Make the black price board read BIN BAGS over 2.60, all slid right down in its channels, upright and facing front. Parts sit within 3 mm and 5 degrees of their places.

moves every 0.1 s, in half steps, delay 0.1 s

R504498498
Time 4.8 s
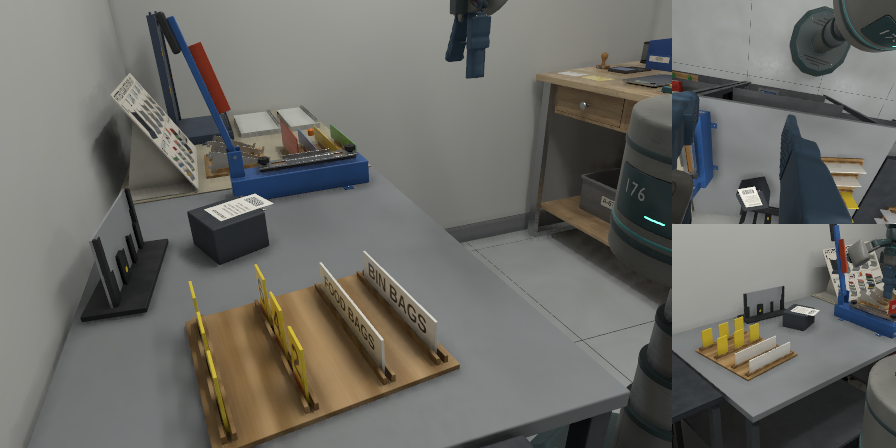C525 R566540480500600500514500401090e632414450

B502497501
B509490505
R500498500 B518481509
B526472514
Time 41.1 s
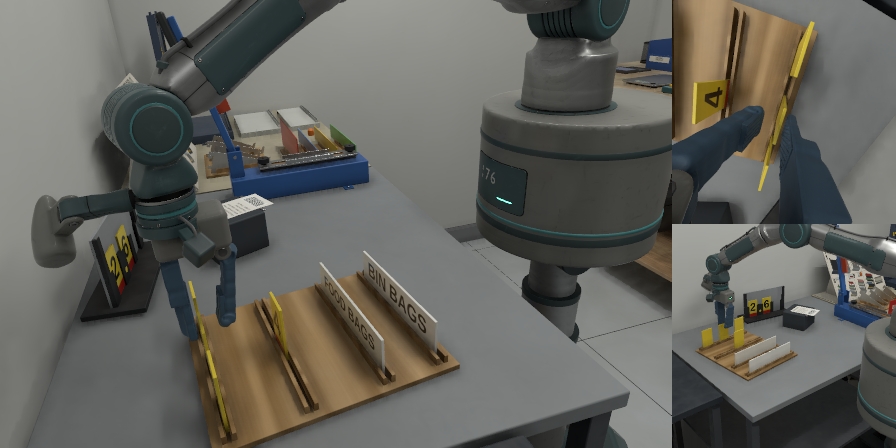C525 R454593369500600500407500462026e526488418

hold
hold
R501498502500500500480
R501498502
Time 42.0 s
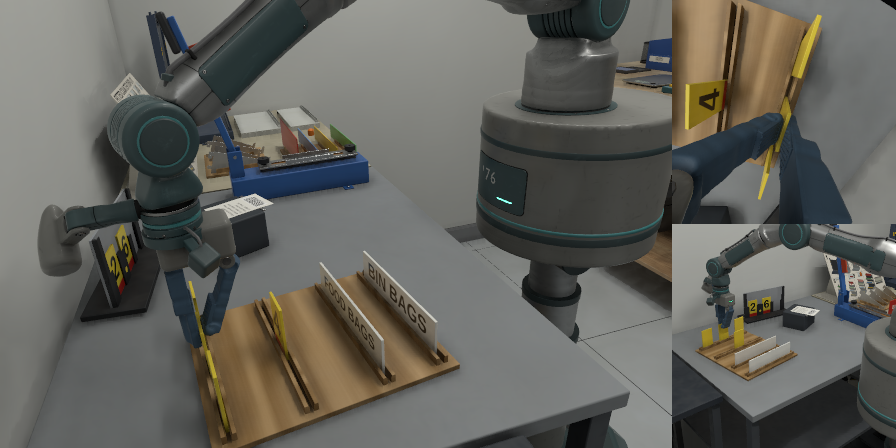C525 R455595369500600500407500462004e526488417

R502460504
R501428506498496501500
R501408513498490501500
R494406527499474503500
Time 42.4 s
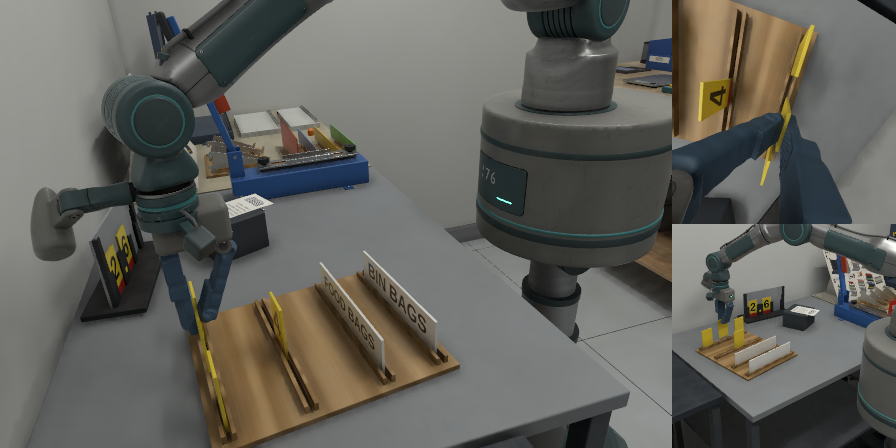C525 R454585370499600500408499461003e528479419

R487426543502456504500
R480458557502438504500
R477482565501426506500
R476496572501422506500
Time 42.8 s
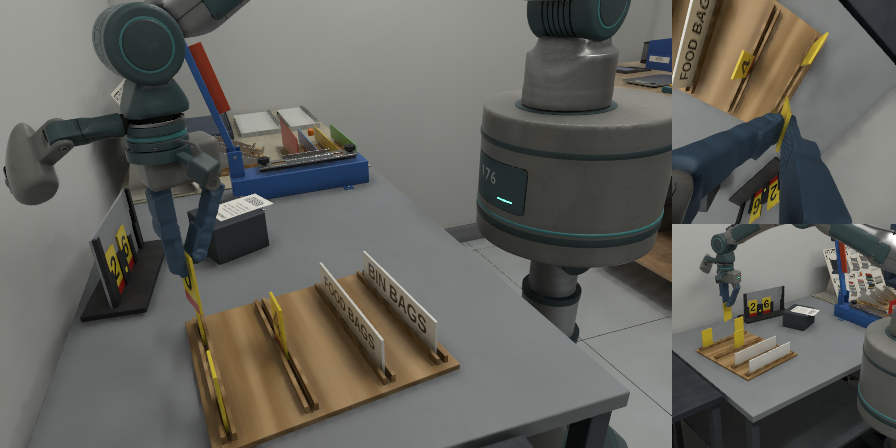C525 R452573377497600500423498437003e529471424

R476496572502422505500
R476498572505422506500
R477498570505422506500
R477498570506422508500
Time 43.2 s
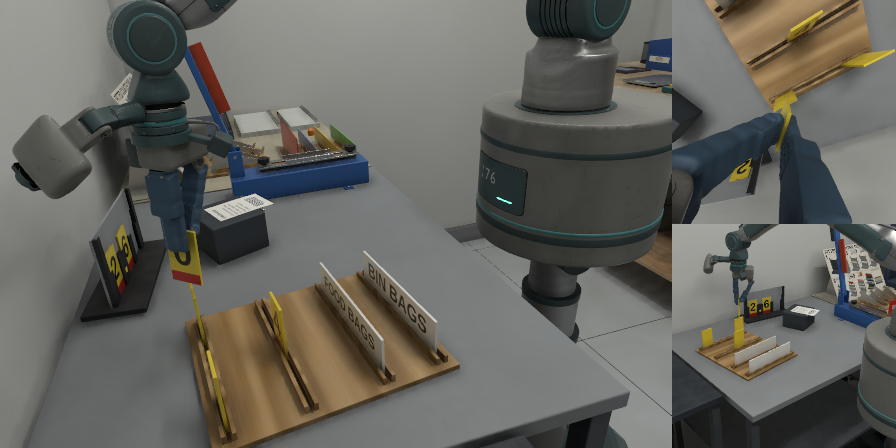C525 R446573393493600499476497403003e527465433

R475498571506422508500
R477498570506422508500
R477498570508422507500
R477498570510422507500
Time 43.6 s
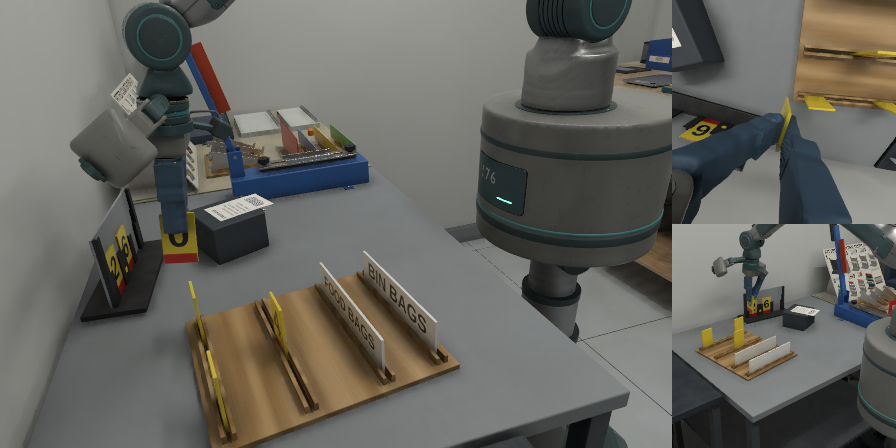C525 R441573405488599498525500403003e526462439

R474496569510422508500
R477498570510424508500
R477498570511424510500
R477498570513422509500
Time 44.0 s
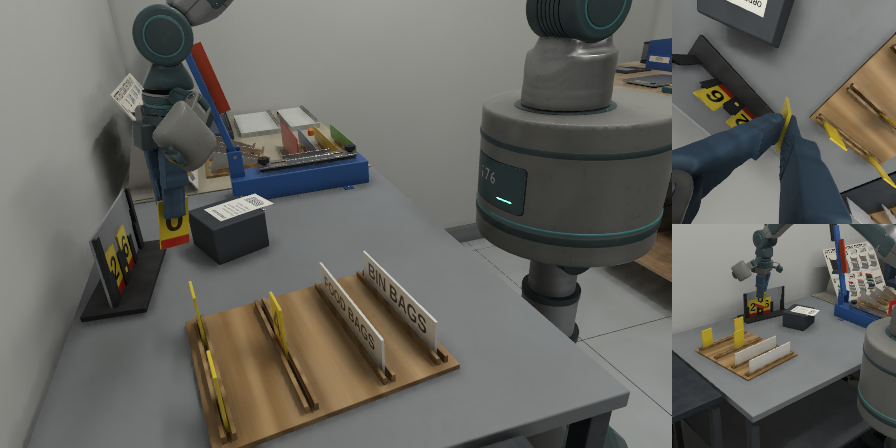C525 R435573421484599496577510437003e524460448

R474498569515422509500
R467498574515424509500
R459500580515428509500
R444502585512440508500
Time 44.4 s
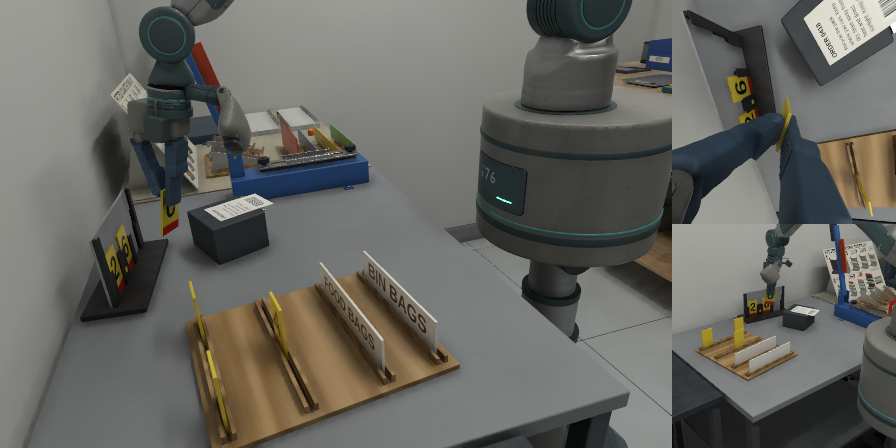C525 R428574436480598496597520488003e521461457

R434506582510456507500
R437506570506476504500
R450504551503490503500
R467500530
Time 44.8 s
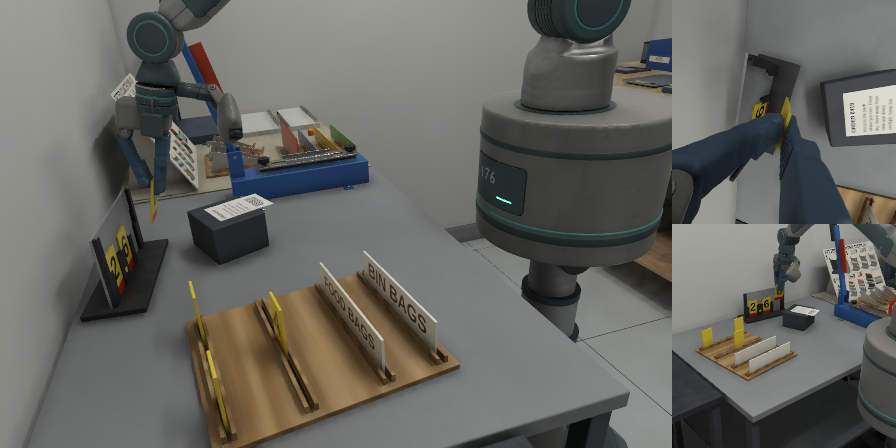C525 R417575450478597495596522515003e516468463

R484498514
R495498504
R501496502501500502500
hold
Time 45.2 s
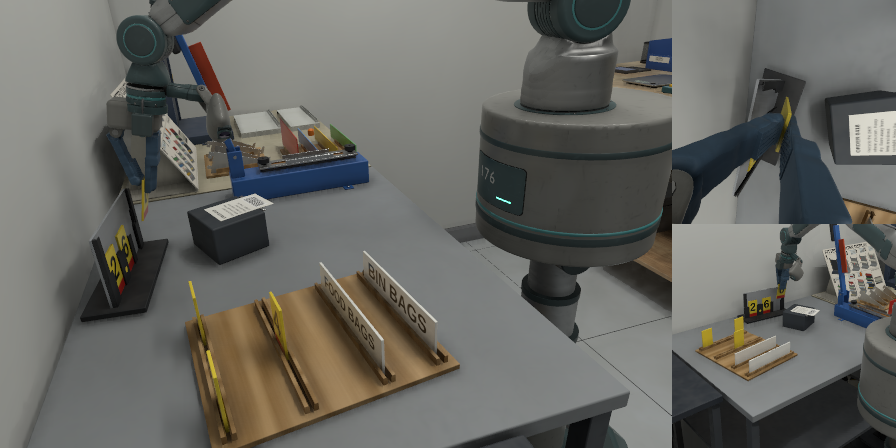C525 R412576455478597495596523517003e514473465

R502496499
hold
hold
hold
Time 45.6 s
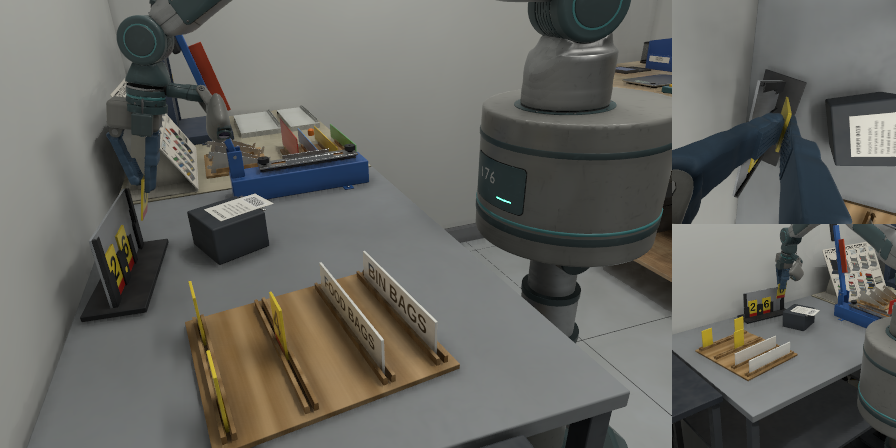C525 R411576455477597496596523517003e514474465

hold
hold
R504496498500498500500
R505496496
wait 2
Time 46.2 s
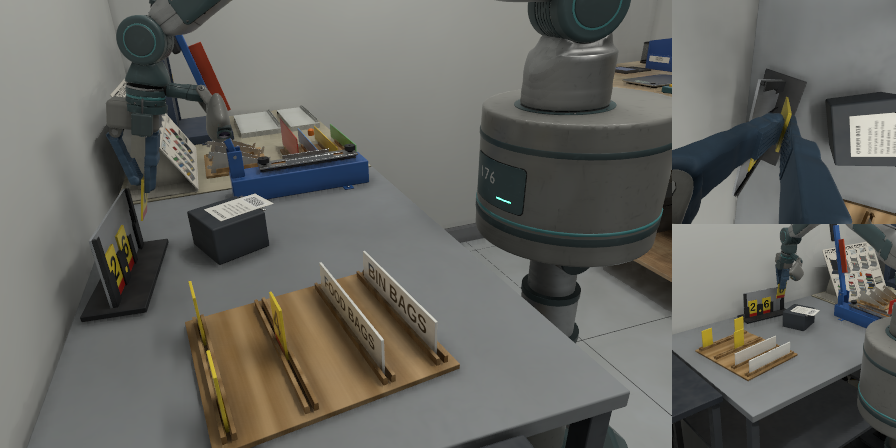C525 R412576455477597495596523518003e514473465

hold
R489502496
R476508491500502500500
R469512490
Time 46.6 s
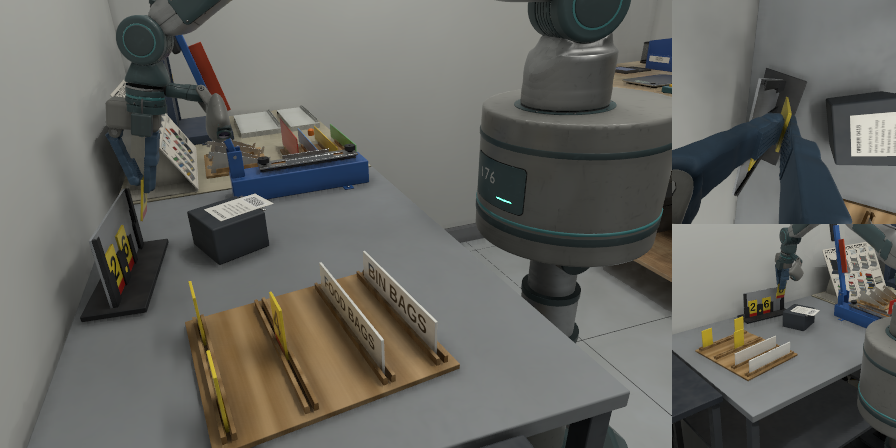C525 R411576454477597495596523518003e513475465

R469510490
R474504492
R480502494
R482500495
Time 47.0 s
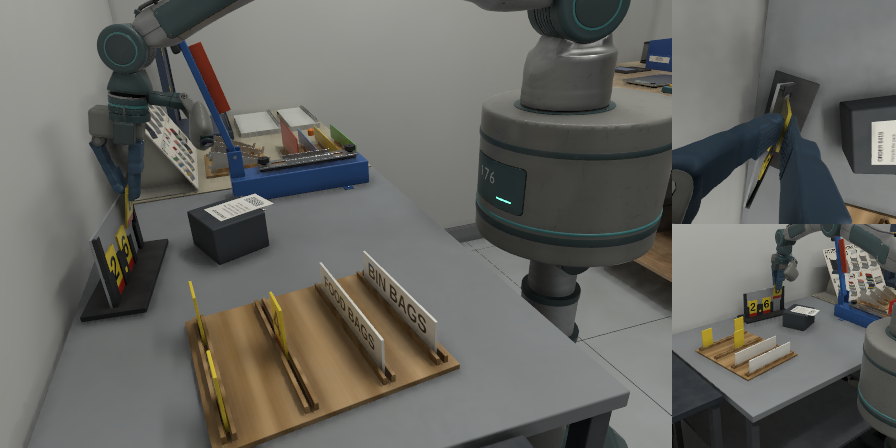C525 R404578452478597496596522517003e510487464

R480500496
R485502496
R490502498500500504520
R495500498
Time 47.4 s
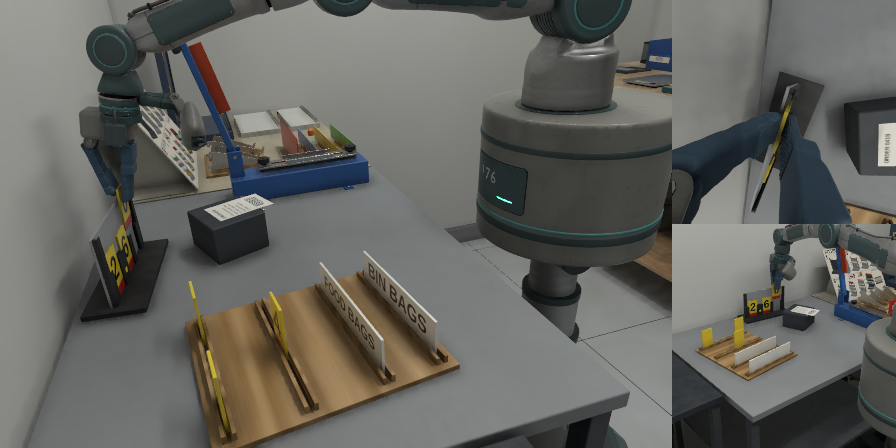C525 R402579452480598496596521516006e508496464

hold
hold
hold
hold
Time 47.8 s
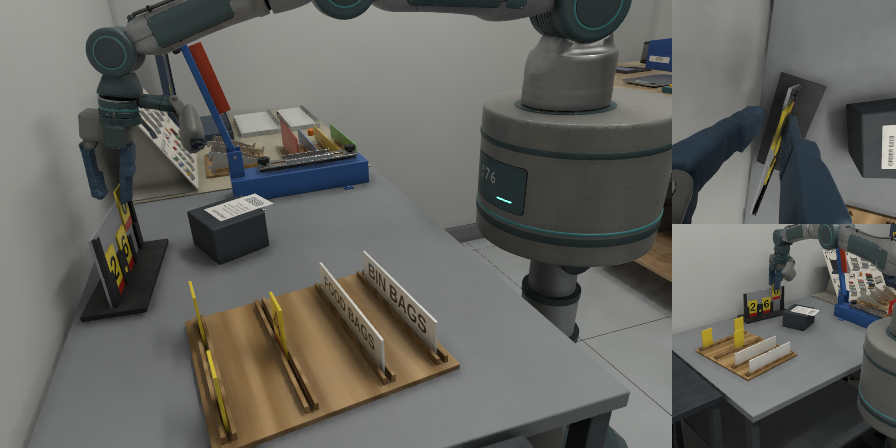C525 R401579452479598496596522516026e508496463

R501500497
R501506497
R501518497
R500532500
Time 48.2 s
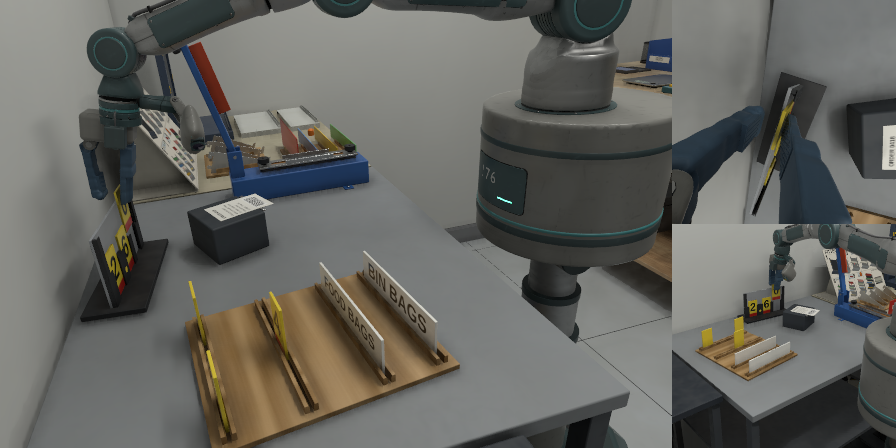C525 R401580452478598496596522516026e508496463

R500546500
R499554498
R501552497
R501540497
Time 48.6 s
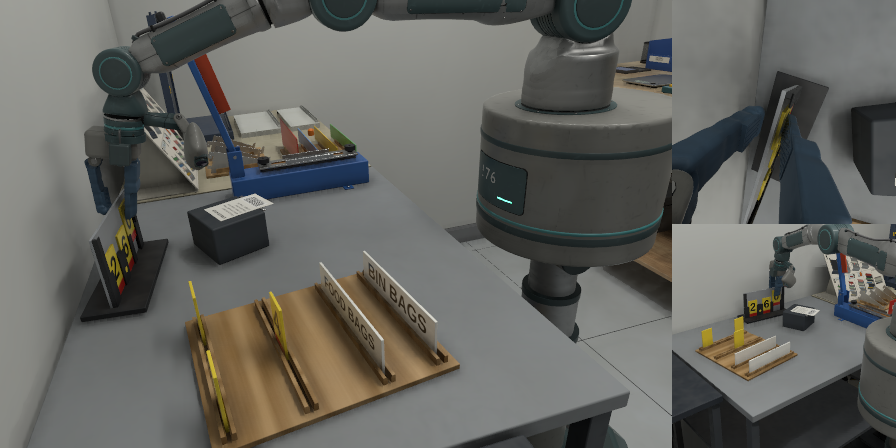C525 R401590452479598496596522516026e507504463

R501526497
R499512498
hold
hold
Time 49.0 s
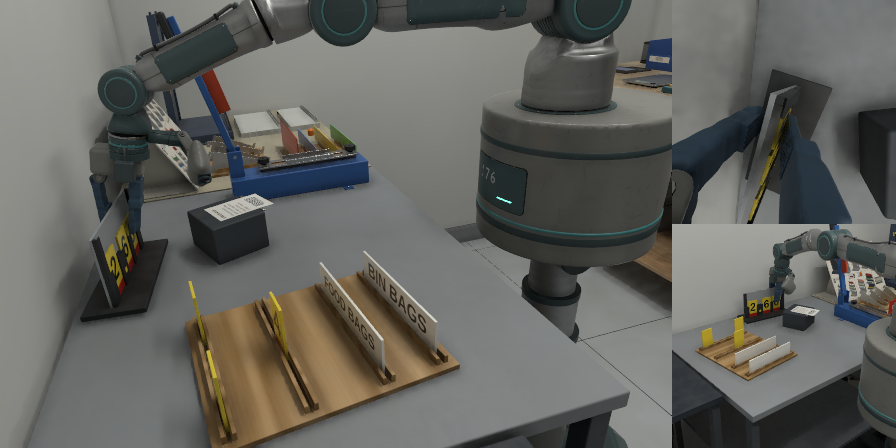C525 R401594452478598496596522516026e507507463

R509498500
R519488503
R519458503
R516424502
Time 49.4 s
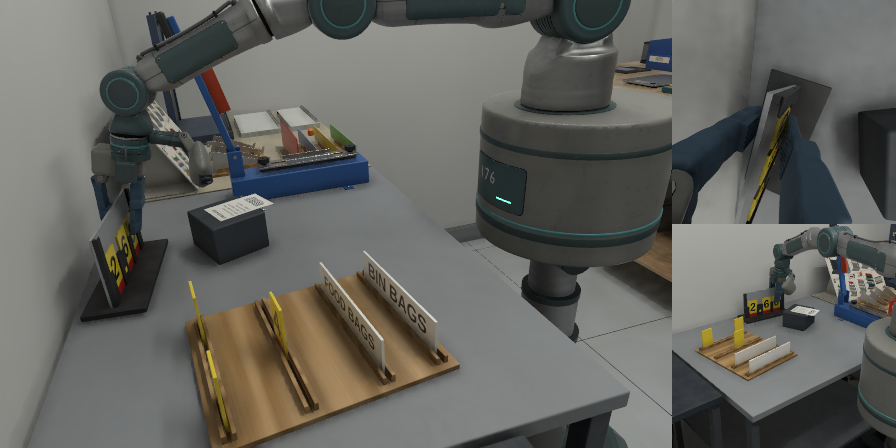C525 R402594452478597496596522517026e508497463

R513400501
R518396496499504498500
R534418487497520497500
R557452475493536494500
